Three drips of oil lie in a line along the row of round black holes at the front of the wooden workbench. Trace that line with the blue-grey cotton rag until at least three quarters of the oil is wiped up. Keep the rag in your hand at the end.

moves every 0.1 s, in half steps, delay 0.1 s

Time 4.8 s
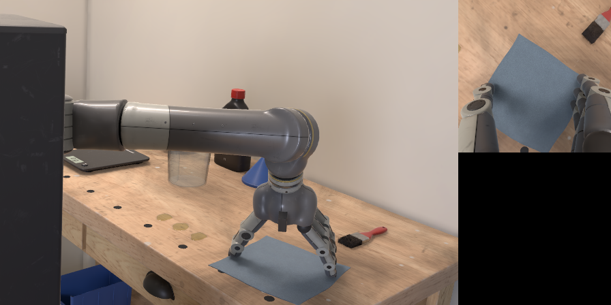C517 R535623509511592538599494487153t500407676i530590678m500590678r470591678e426563482

hold
hold
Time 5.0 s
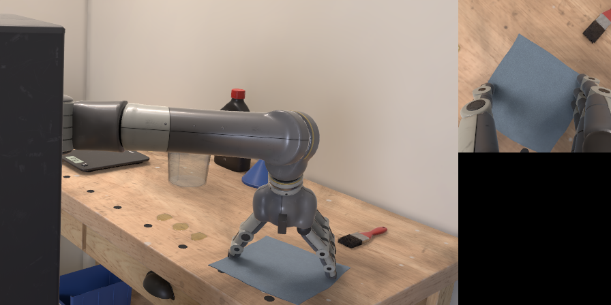C517 R535623509511592538599494487153t500407676i530590678m500590678r470591678e426562482

R500508498498500498500t500509500i500492500m500492500r500491500
R500504498t500512500i500488500m500488500r500487500
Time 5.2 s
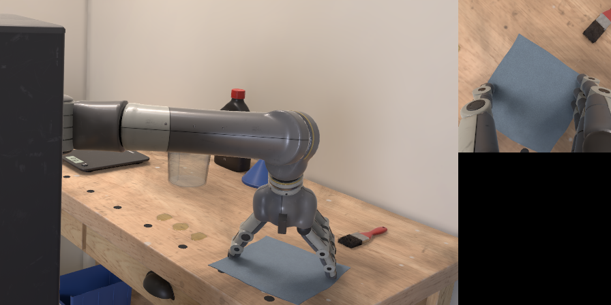C517 R535623509511592538599494487153t500407676i530590678m500590678r470591678e426562482

R500504496498500498500t500513501i500489500m500489500r500486501
R500504496496498498500t500512500i500490499m500490499r500486500
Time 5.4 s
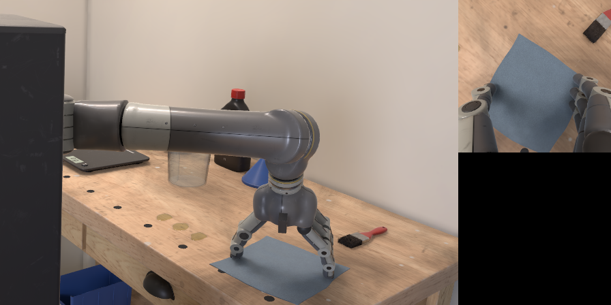C517 R535623510511592537599494487142t500414675i530579679m500579679r470583677e426562482

R500504496496496498500t500511501i500489500m500489500r500485501
R500504498498496498500t500511501i500489500m500489500r500486501
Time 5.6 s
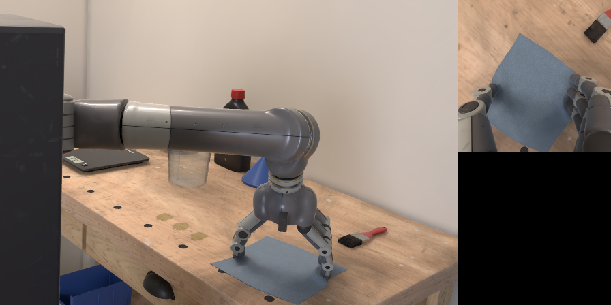C517 R535623509510593536599494488135t500417675i530575678m500575678r470578677e426562482

R500504498498496498500t500510501i500488500m500488500r500485501
R498504498496496498500t500510501i500489500m500489500r500485501
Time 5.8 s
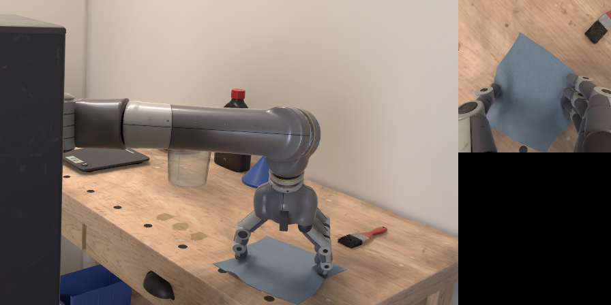C517 R535623510510593535599493490121t500422676i530567678m500567678r470571677e427562482

R498504496496494498500t500510500i500489500m500489500r500486501
R500504496498494496500t500510500i500488500m500488500r500486501
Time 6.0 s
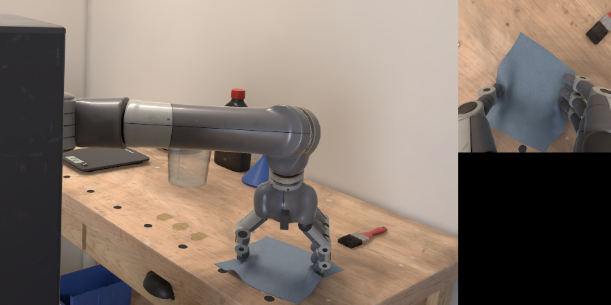C517 R535623510510594534599493491113t500425676i530561678m500561678r470566677e427561482

R500504496498492496500t500511500i500488500m500488500r500487501
R500504498496492496500t500512500i500488500m500488500r500487500
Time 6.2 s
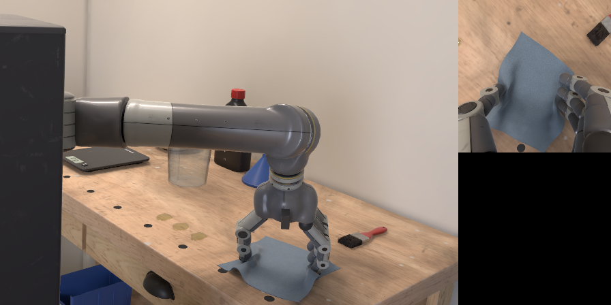C517 R535623509510594533600492495100t500430676i530553678m500553678r470558678e427561482

R500504498496492496500t500512500i500488500m500488500r500488500
R500504496498490496500t500513500i500488500m500488500r500488500
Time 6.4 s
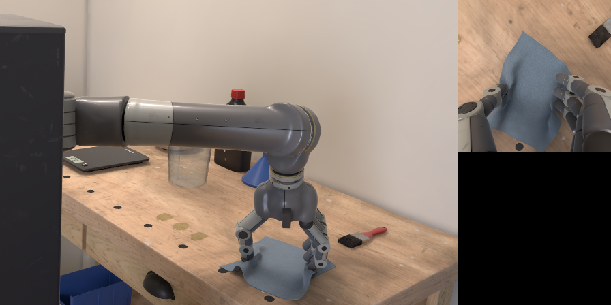C517 R535623510509594532600491498088t500435675i530546678m500546678r470551678e427561482

R500504496498490496500t500514501i500488500m500488500r500488500e524518495
R500504496496490496500t500514501i500488500m500488500r500488500
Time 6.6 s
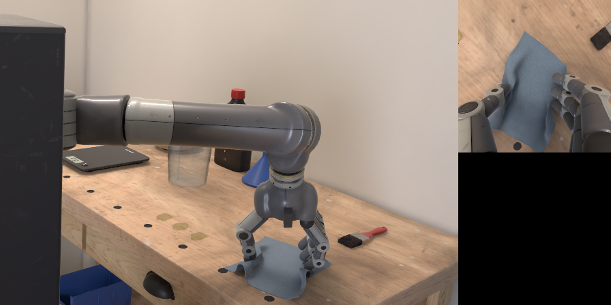C517 R535623510509594532600490500078t500439675i530541678m500541678r470547678e427560482

R500504498496486494500t500513501i500487500m500488500r500488500
R502504496496482492500t500512500i500487500m500487500r500488500
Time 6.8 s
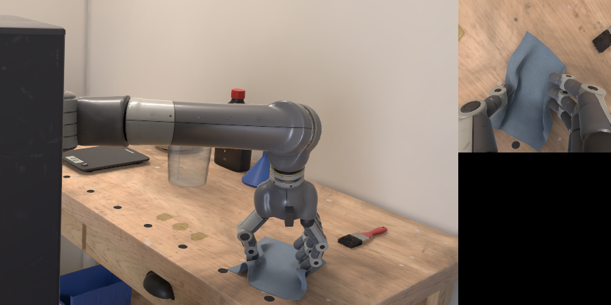C517 R535623510508595531599490505066t500445676i530534678m500534678r470540678e428561482

R502504494496480492500t500512500i500487500m500487500r500488500
R502506496496480492500t500512500i500494500m500489500r500488500
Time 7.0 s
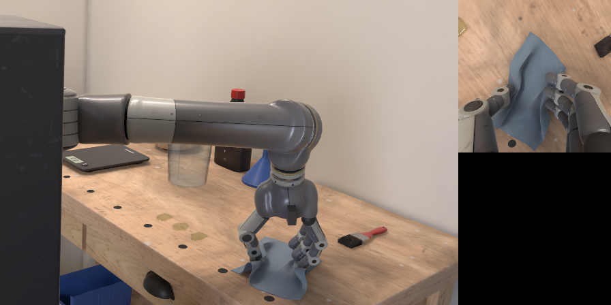C517 R535622510508595530598488514050t500452676i530524678m500525678r470531678e428560482

R502506496496484492500t500512500i500494500m500494500r500488500
R500506496496490494500t500512500i500496500m500496500r500494500
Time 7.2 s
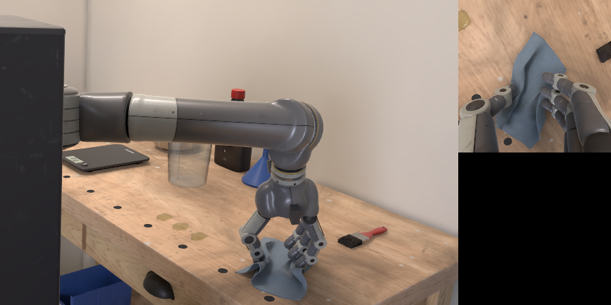C517 R535622510507595529597486520039t500457676i530521678m500519678r470524678e428559482

Rt500512500r500495500
Rt500512500r500496500
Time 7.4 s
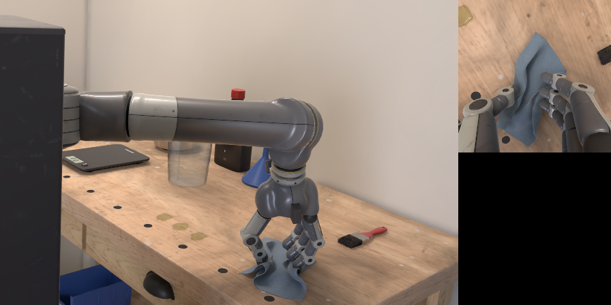C517 R535622510507596528597486522033t500462676i530518678m500518678r470521678e428559482

Rt500512500
Rt500512500
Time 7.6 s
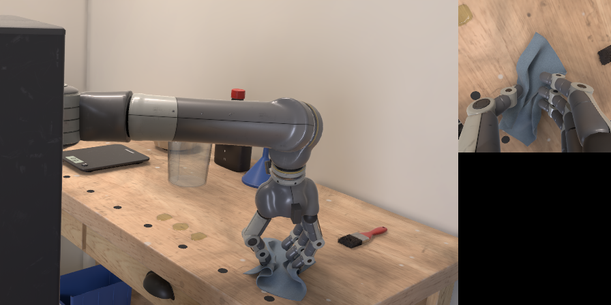C517 R535623510508596528597486522026t500469676i530518678m500517678r470519678e428559482

R500504498i500499500m500499500r500499500
Rt500509497i500492498m500492498r500493498
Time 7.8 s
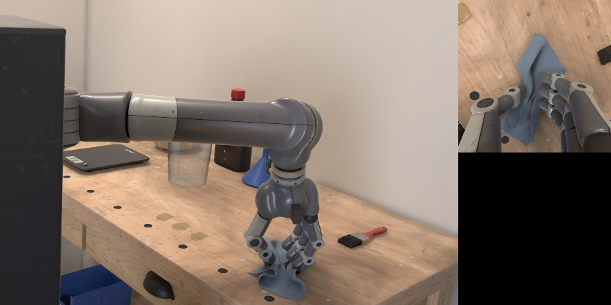C517 R535623510508596528596485522019t500475676i530517678m500517678r470518678e428559482

Rt500517492i500486495m500486495r500487496
Rt500521490i500483494m500483494r500483495
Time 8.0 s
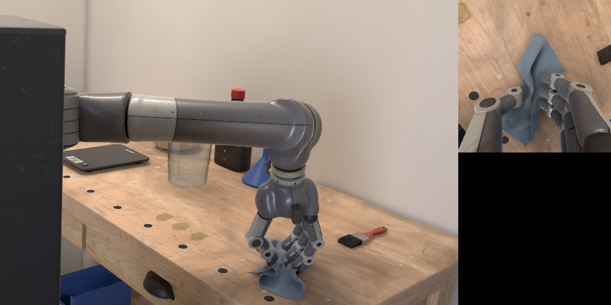C517 R536623510509596528596485522008t500480674i530511677m500511677r470514677e428559482

Rt500519491
R498498496t500514494i500492498m500489497r500491497
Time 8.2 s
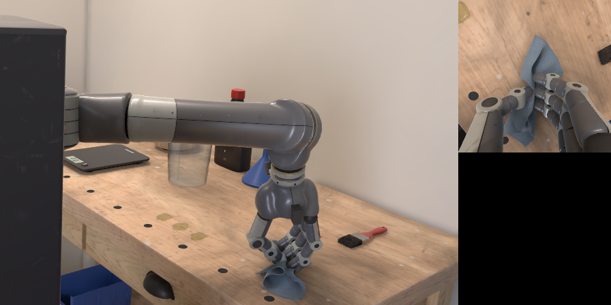C517 R535623510508596528596485522000t500486671i530504674m500509676r470506675e428559482

R498482496t500510496i500497500m500489497r500496499
R496464498500498498500t500504499i500501502m500491498r500501501e522494497
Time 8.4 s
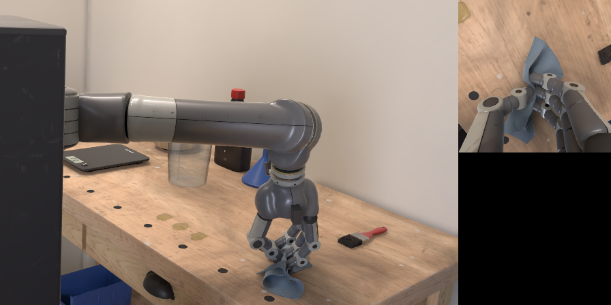C517 R535622509508596528596485522000t500488671i530499673m500510677r470501673e428558482

R480452497502492494500t500500501i500504503m500492498r500504503e498494500
R462452494503486488500r500503503
